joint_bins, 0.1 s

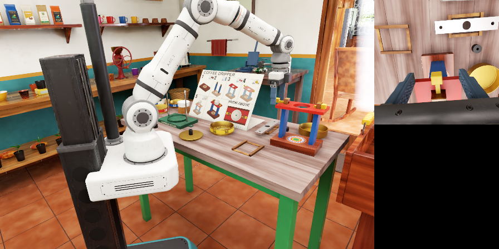R joints -11 31 86 0 63 62, 635 116 196, 0 0 -100, 78 63 0, 76. Torso joints 483. Base. Camera 127 -784 477, 11 93 -36, 99 -15 -6

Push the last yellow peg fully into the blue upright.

128 128 128 128 128 128 184 128 128 128 128
